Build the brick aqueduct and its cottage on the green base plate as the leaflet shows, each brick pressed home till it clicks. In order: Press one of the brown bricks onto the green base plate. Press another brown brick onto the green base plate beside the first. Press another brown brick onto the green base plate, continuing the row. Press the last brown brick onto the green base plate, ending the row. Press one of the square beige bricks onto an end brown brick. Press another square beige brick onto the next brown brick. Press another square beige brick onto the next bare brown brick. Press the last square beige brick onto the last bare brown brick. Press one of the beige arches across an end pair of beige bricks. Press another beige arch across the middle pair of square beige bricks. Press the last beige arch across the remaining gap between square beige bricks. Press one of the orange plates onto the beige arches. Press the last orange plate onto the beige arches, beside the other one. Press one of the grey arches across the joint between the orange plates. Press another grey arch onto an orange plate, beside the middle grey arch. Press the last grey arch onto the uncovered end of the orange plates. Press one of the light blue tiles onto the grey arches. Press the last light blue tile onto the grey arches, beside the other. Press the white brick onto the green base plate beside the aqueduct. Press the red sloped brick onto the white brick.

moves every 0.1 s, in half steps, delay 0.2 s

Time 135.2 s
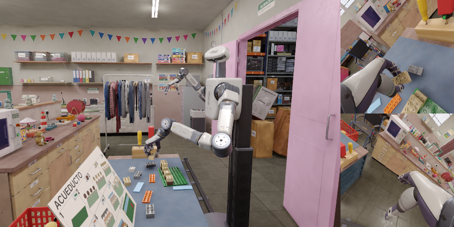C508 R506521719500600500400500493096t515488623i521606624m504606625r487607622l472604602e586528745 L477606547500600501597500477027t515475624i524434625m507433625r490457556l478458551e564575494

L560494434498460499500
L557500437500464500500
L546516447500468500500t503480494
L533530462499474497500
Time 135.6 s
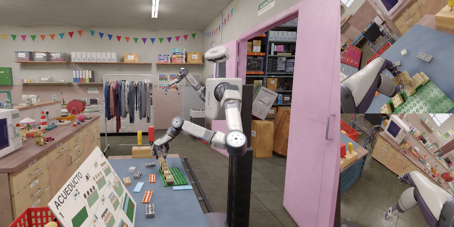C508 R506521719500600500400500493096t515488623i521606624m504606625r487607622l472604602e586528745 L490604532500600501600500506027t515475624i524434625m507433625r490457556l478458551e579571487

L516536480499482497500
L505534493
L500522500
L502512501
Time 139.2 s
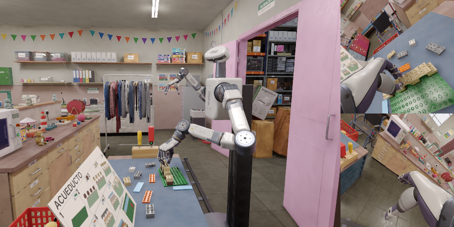C508 R506521719500600500400500493096t515488623i521606624m504606625r487607622l472604602e586528745 L495608525500600500598500522013t515468624i524440626m507439625r490460566l479461560e590570486

L500508500t500495499i500502499m500503499r500500499l500499499e499496497
L500514500t499502501i501498500m500499500r500500501l500500501
L500518500
L503522499i501496501m500497501
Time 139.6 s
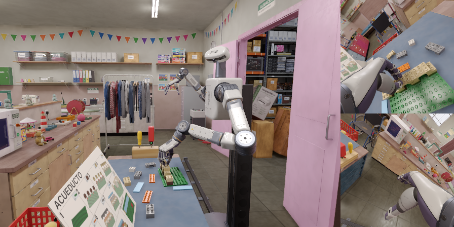C508 R506521719500600500400500493096t515488623i521606624m504606625r487607622l472604602e586528745 L495609525499600500598501521006t516464623i523443625m506442625r490459565l479461559e590570485

L503524499t500504502
Li501496502m500497502
L501520498t500501500i500497501m500499500
Lt501497499i500501500m500502500r500500497l500500498
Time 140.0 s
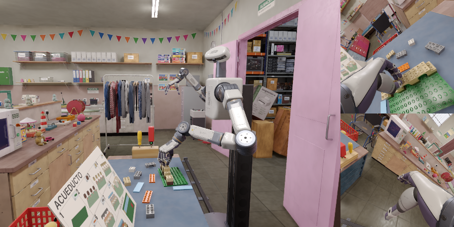C508 R507521720500600500400500493096t515488623i521606624m504606625r487607622l472604602e586528745 L495610525498600500598502521005t515463623i523443624m506442624r490460566l479461559e590570486

L501522498t501498499
Lt501498500i500500501m500501500r500500497l501500497
Lr500500497
L503516499
L501492498t501500500i500498500m500499500r500499500
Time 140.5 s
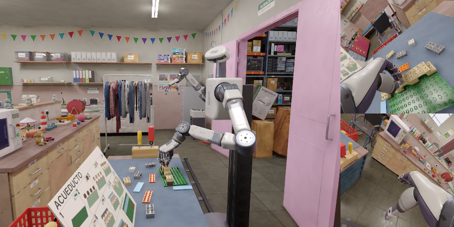C508 R507521720500600500400500493096t515488623i521606624m504606625r487607622l472604602e586528745 L495610525498600500598502521004t515462623i523444624m506443624r490460563l479461557e590570486

L496468495t500506501i501494501m500495501r500500502l500500502
L472462488501498498500t500519501i501482501m500482501
L451476483500496500500t500519501r500500502
L426494474500496500500i500488500r500500502l500500502
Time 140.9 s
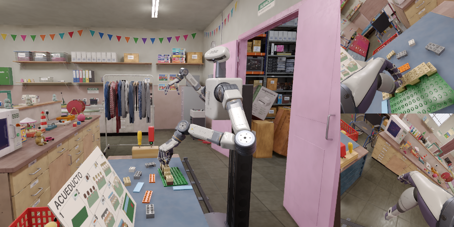C508 R506521719500600500400500493096t515488623i521606624m504606625r487607622l472604602e586528745 L495608525500600500598500521006t515463624i523442625m506442624r490459562l479461556e589569485

L409504467500496500500r500500502
L399508463500494500500r500500502
L398508464500494500500
L398506464499494502500
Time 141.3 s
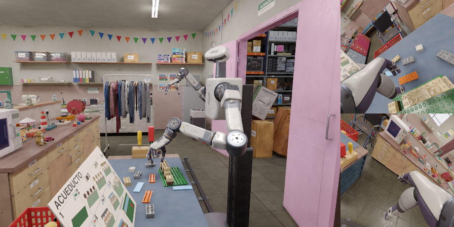C508 R506521719500600500400500493096t515488623i521606624m504606625r487607622l472604602e586528745 L481605520500600500597500524041t515481625i524425626m506425625r490460565l479461559e577571487

L401508464499494502500
L406514464499494502500
L417522470499494502500
L435532475499494502500
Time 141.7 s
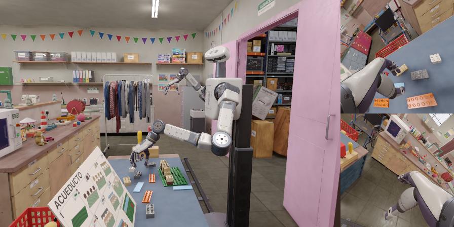C508 R506521719500600500400500493096t515488623i521606624m504606625r487607622l472604602e586528745 L459607512500600500596500528042t515482625i524425625m506425625r490460566l479461559e560573493

L456540482
L478542493499498502500
L494534498499498502500
L500520500
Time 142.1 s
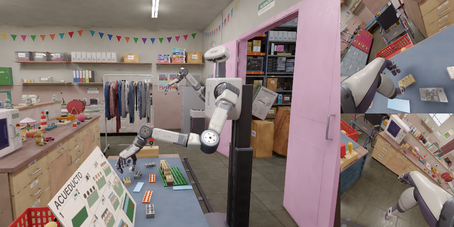C508 R506521719500600500400500493096t515488623i521606624m504606625r487607622l472604602e586528745 L444613507501600500595499531042t515482625i524425625m506425625r490460566l479461560e549573499

hold
hold
L506516499500498500500
L509532501t500498500i500501500
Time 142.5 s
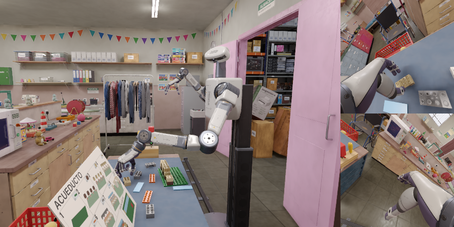C508 R506521719500600500400500493096t515488623i521606624m504606625r487607622l472604602e586528745 L444618506500600500595500532042t515482625i524425625m506425625r490460566l479461560e549574501

L506538502t500494499i499503499m500502499r500500499l500500499
L503532499t500499500i500501500m501500500r499500500l501500500
L500520500t500496500i500502500m500502500l500500499
Lt500501500i500500501r500500501l500500501
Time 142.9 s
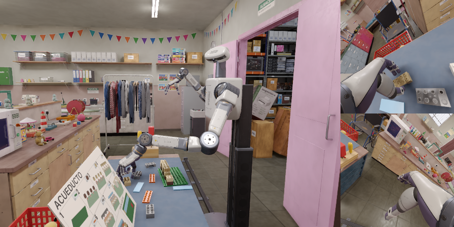C508 R506521719500600500400500493096t515488623i521606624m504606625r487607622l472604602e586528745 L445623506500600500594500533040t515480624i524426625m506425625r490460566l479461559e550575502

Lt500501500m500501500
L500500500t500496500i500505500m500504500
Lt500496500i500507499m500504500
Lt500496500i500507499m500504500
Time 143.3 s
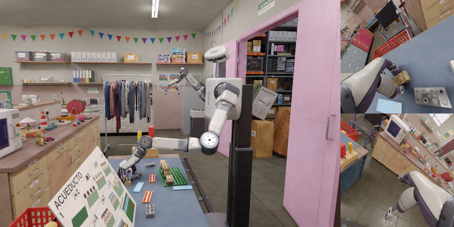C508 R506521719500600500400500493096t515488623i521606624m504606625r487607622l472604602e586528745 L445625506500600500594500533037t515479624i524427626m506427625r490460566l479461560e550576503

Lt500499500i500503500m500504500
Lt500501500i500499500m500504500
Lt500499500i500501500m500499500
Lt501492498i499504499m500502499r500500499l500500499
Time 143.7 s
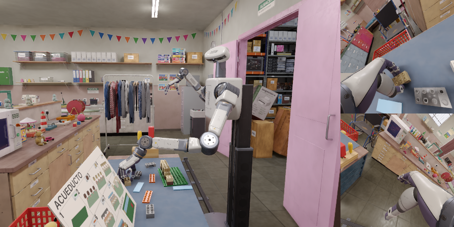C508 R506521719500600500400500493096t515488623i521606624m504606625r487607622l472604602e586528745 L445625506500600500594500533030t515476625i524432626m506432625r490460566l479461560e550576503

Lt501484496i499507498m500505498r500500497l501500497
Lt501480495i499509498m500509497
Lt501482495r500500497
Li499510498r500500497l501500497
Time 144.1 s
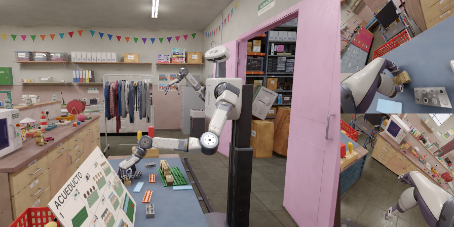C508 R506521719500600500400500493096t515488623i521606624m504606625r487607622l472604602e586528745 L445625506500600500594500533027t515474624i524433625m506432625r490460565l479461558e550576503

Lm499509497r500500497
Lr500500497
L500496500r500500497l500500498
L502480501
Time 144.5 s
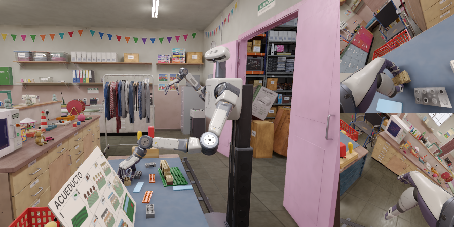C508 R506521719500600500400500493096t515488623i521606624m504606625r487607622l472604602e586528745 L445625506500600500594500533027t515474624i524433626m506432625r490460561l479461555e550576503

L509462501r500499497l500500498
L533458501500502500500e529490469
L559462502
L584466502500504500500i499510497r499499499l500499499
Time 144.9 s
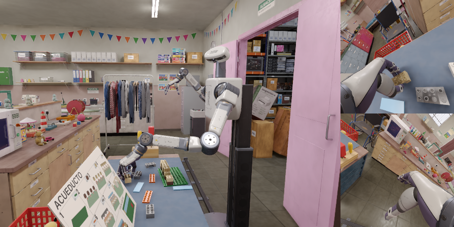C508 R506521719500600500400500493096t515488623i521606624m504606625r487607622l472604602e586528745 L446620507500600500594500533027t515474624i524433626m506432625r491460558l479461553e551575502

L597466503502506501500
L601466504
L602468507501504498500r500499499l500499499
L602468507501506498500
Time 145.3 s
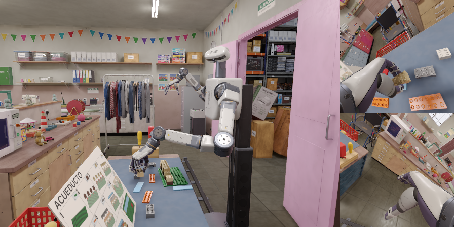C508 R506521719500600500400500493096t515488623i521606624m504606625r487607622l472604602e586528745 L464613507499600500595501530027t515474624i524433625m506432625r490459557l479460552e565573492

L601470504500506500500
L597476503500504500500
L585486503501504498500e573446465
L567506502501504498500
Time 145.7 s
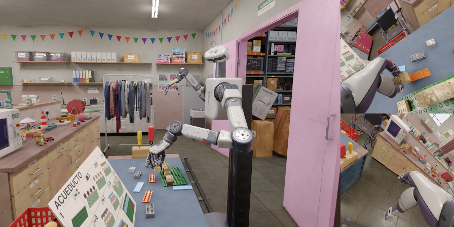C508 R506521719500600500400500493096t515488623i521606624m504606625r487607622l472604602e586528745 L486606508498600500596502527027t515474624i524433625m506432625r490458556l478459551e584566482

L545524502
L523532501
L507530500500502500500
L500522500
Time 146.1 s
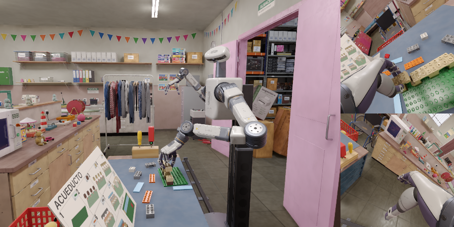C508 R506521719500600500400500493096t515488623i521606624m504606625r487607622l472604602e586528745 L499608509499600500597501524027t515474624i524433625m506432625r490458556l478459551e597559478

L500510500
L500504500
hold
hold
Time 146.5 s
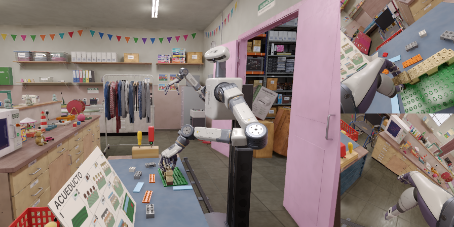C508 R506521719500600500400500493096t515488623i521606624m504606625r487607622l472604602e586528745 L499612509499600500597501524027t515474624i524433625m506432625r490458556l478459551e599560479

Lt503483495r500499500l500499500
hold
hold
L499502502498498499500
L499502502497498498500
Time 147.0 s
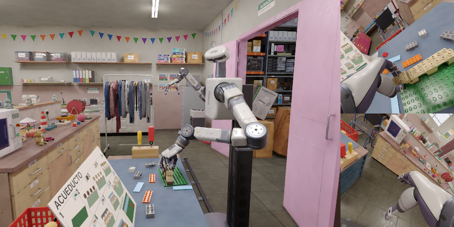C508 R506521719500600500400500493096t515488623i521606624m504606625r487607622l472604602e586528745 L499612509499600500597501524027t516474624i524433625m506433625r490457556l478458551e599560479

L498504503497498498500
L498504503
L499506502
L500508500
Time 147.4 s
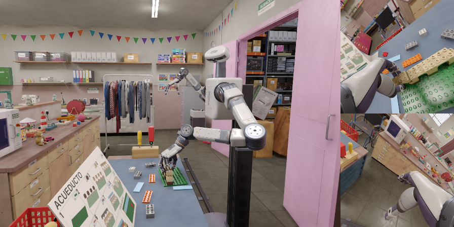C508 R506521719500600500400500493096t515488623i521606624m504606625r487607622l472604602e586528745 L499612509500600498597500525027t516475624i524433625m506433625r490457556l478458551e598561480

L501508498
L501508498
L501508498t501482495
hold
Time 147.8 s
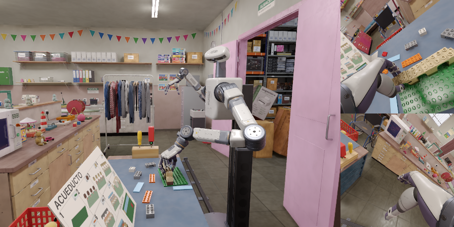C508 R506521719500600500400500493096t515488623i521606624m504606625r487607622l472604602e586528745 L499613510500600498597501525027t516475624i524433625m506433625r490457556l478458551e598562480

L501508498
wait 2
L501504498500502500500
L503500499500504500500
L503500499500504500500
L503502499500504500500
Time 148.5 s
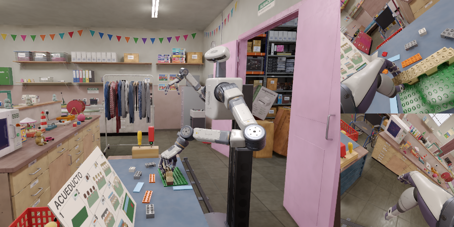C508 R506521720500600500400500493096t515488623i521606624m504606625r487607622l472604602e586528745 L499613510499600498597501524026t516474624i524433625m506433625r490457556l478458551e598562480

hold
L501504498
L500506500
L500508500
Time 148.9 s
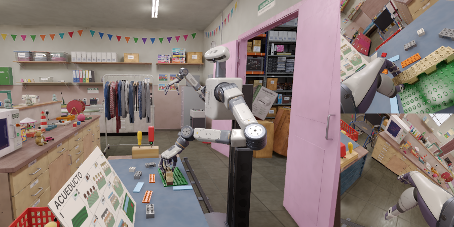C508 R506521719500600500400500493096t515488623i521606624m504606625r487607622l472604602e586528745 L499613510499600498598501522027t515474624i524433625m506433625r490457556l478458551e599561480

hold
L500506500501498498500
hold
hold
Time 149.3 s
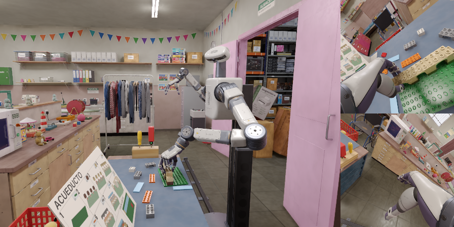C508 R506521719500600500400500493096t515488623i521606624m504606625r487607622l472604602e586528745 L499614510499600498598501522026t516474624i524433625m506433625r490457556l478458551e599561480

L501504498t501487497i499507498m500506498
L501500498t500496499i500502499m500502499
Lt500501500i500499500m500499500
L500500500t500503500i500497500m500497500
L500490500t500504500i500497500m500497500
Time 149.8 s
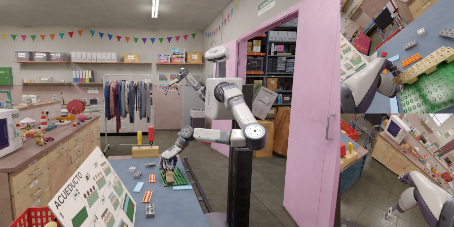C508 R506521719500600500400500493096t515488623i521606624m504606625r487607622l472604602e586528745 L499614510500600499597500523028t515475624i524432625m506432625r490457556l478458551e598561480

L500480500t500503500
L500474500t500501500i500497500m500498500r500501501l500501501
L500474500t500494500i499505500m500505500r500503510l501503509
L500484500t500488500i499511500m500511500
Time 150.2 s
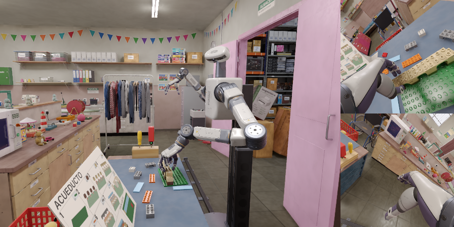C508 R506521719500600500400500493096t515488623i521606624m504606625r487607622l472604602e586528745 L499611510500600499597500523035t515479624i524429625m506429625r490457556l478458551e598560479

Lm500511500
L498502499501502498500t500498500i500501500m500501500
Lt501488497i499505498m500505498r500499499l500500499
Lt500498500i500502500m500502500r500499500l501500500
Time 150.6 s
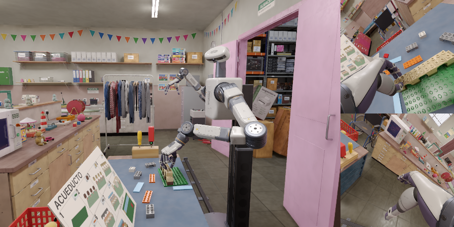C508 R506521719500600500400500493096t515488623i521606624m504606625r487607622l472604602e586528745 L499608510500600499597500523015t515468624i523439625m506439625r490460566l479461560e598559478

L500502500502500501500l501500500
L501506498t500499500m500501500
L501510498t501485495i499507498m499507497r500500498l500500498
L500512500t500498500i500501500m500501500r500501500l499500500
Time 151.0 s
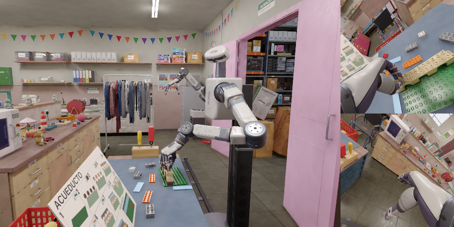C508 R506521719500600500400500493096t515488623i521606624m504606625r487607622l472604602e586528745 L499609509500600500598500522010t515465624i523440625m506440625r490459566l479461560e598558478

L500516500t500498500i500503499m500502500r500500498l500500498
L502520501t499509503i501498501m500496502r500500501l500500501
L504522501t499508502r500500501
L506520502t499510503m500495503
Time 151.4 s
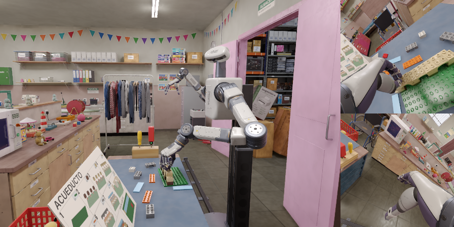C508 R506521720500600500400500493096t515488623i521606624m504606625r487607622l472604602e586528745 L498610509499600500598501522000t516458622i523443624m506445623r490460564l479461558e598559478

Lt499511503i501497501m501494503
Lt499513504m501493504
Lt498514504i501496502m501492504
Lt498515504i501495502m501491504
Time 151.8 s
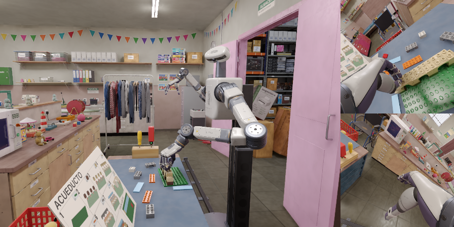C508 R506521720500600500400500493096t515488623i521606624m504606625r487607622l472604602e586528745 L498611509498600499598502522000t516459622i523443624m506445623r490460566l479461559e598560479

Lt498516504m501490505
L504514501t498519504i500498500m501487505
L503496499t498521503i499500499m501486505
L501476498t499522503m501486505
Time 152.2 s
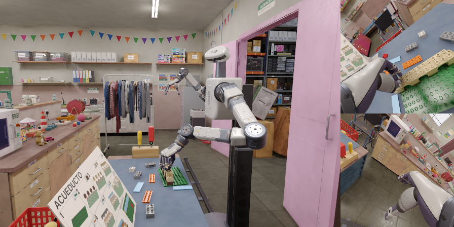C508 R506521720500600500400500493096t515488623i521606624m504606625r487607622l472604602e586528745 L498611509499600499598501522004t515460623i524439626m506444623r490460566l479461559e598560479

L498462499t500512501m500499500
L499466502t501494499m499506498
L500482500t501488498m499507497
hold
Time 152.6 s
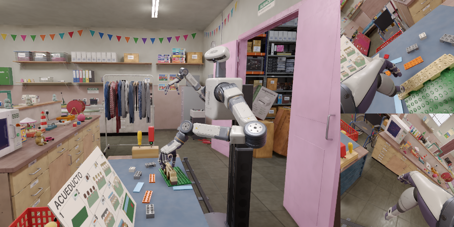C508 R506521719500600500400500493096t515488623i521606624m504606625r487607622l472604602e586528745 L498606509500600500598500522030t514481626i523439625m507432628r490460566l479461559e597558477

Lt500494499m500502499
hold
hold
Lt500504501i500493502m500504498
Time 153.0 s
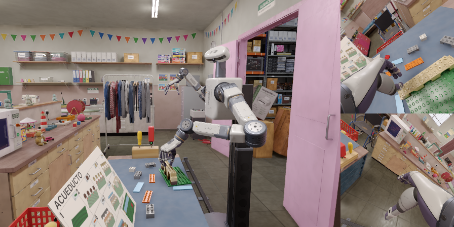C508 R506521719500600500400500493096t515488623i521606624m504606625r487607622l472604602e586528745 L498604509500600500598500522015t515469625i523439625m506438625r490460566l479461559e597557477

Lt500517502i499479503m499514486
Lt500533501i495466501m499518468
Lt500537498i495465497m499512459
Lt501528496i495476495m501503467
Li496489497m501499482
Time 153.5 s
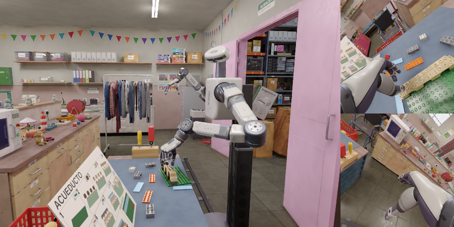C508 R506521719500600500400500493096t515488623i521606624m504606625r487607622l472604602e586528745 L498604509500600500598500522034t515484627i522418629m505453609r490460566l479461559e597557477

Lt500506498m501500492
Li498498499
hold
L498500496500502500500t500485502i499515502
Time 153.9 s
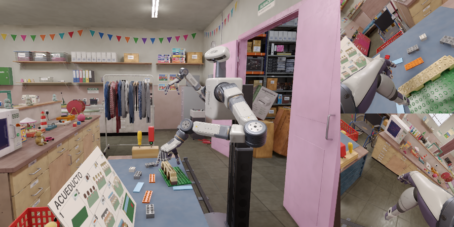C508 R506521719500600500400500493096t515488623i521606624m504606625r487607622l472604602e586528745 L498604509500600500598500522071t515512623i516395624m506456576r490460566l479461559e597557477

L490502486t500483500i499518499
L484506474500504500500t500484497i500515496
L478508465500508500500t500489490i500512485
L473510458501510498500t501489484i501511484
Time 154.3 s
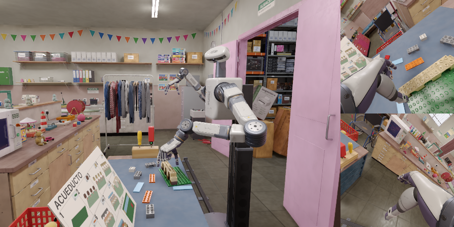C508 R506521719500600500400500493096t515488623i521606624m504606625r487607622l472604602e586528745 L497604508500600500598500521054t515501624i515408625m506456574r490460566l479461559e596556476

L468510451501510498500t501490486i501509488
L467512446500510500500t500495492i501503496
L465512445500510500500t500496497i500502499
L465512445500510500500t500499500i501503500
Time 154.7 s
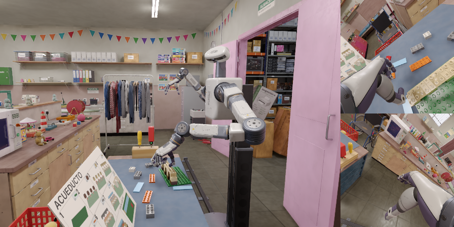C508 R506521719500600500400500493096t515488623i521606624m504606625r487607622l472604602e586528745 L492606499501600500599499515031t516485609i516423608m506456574r490460566l479461559e593553474

L465512445500512500500t500499500i500501500
L465516445500512500500t500499500
L465516445498510499500
L467520449498510499500
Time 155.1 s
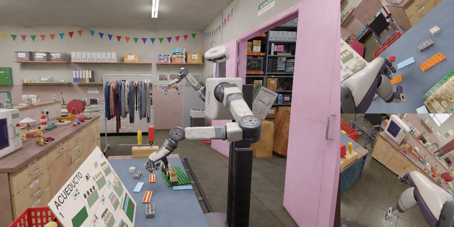C508 R506521719500600500400500493096t515488623i521606624m504606625r487607622l472604602e586528745 L485609488502600500600498507026t516482607i517426608m506456574r490460566l479461559e588550472

L472522456500510500500
L477526463500508500500
L481528470500508500500
L487530479500506500500
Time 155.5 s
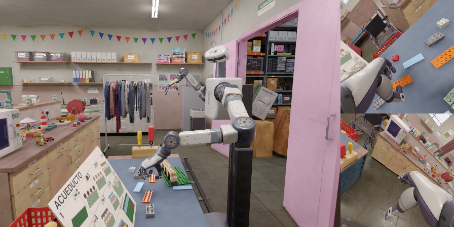C508 R506521719500600500400500493096t515488623i521606624m504606625r487607622l472604602e586528745 L478613477502600500600498499026t516481607i516425608m506456574r490460566l479461559e582552473

L493530488500504500500
L498528496500504500500
L498520499
L500514500
